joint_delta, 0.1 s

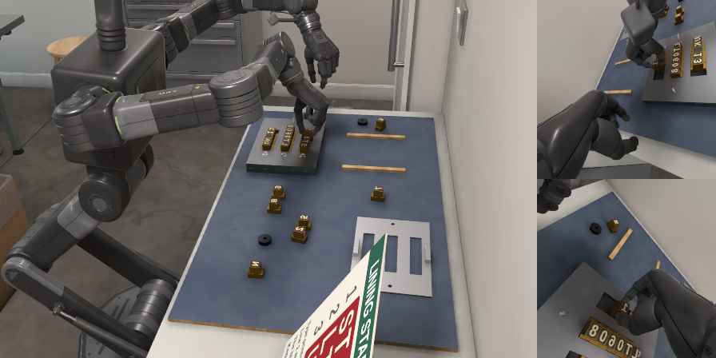R joints 105 -3 -94 86 70 -93 86, 467 107 939, -13 -14 -98, 99 -1 -13, 7, tips 15 31 124, 16 61 126, 6 45 63, -10 43 56, -22 42 51. L joints 111 73 -95 106 109 -63 -20, 469 297 988, 1 0 -100, -64 77 -1, 17, tips 15 -25 124, 15 -69 125, 6 -43 74, -10 -40 66, -21 -39 59. Torso joints 233. Base. Camera 639 -1217 1670, -18 82 -55, 98 18 -5

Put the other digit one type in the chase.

R495501496531451489532493t502512497i501488496m500500500r500500500l500500500 L501500501500500499500501t500500500i500500500m500500500r500500499l500500500 B500500500
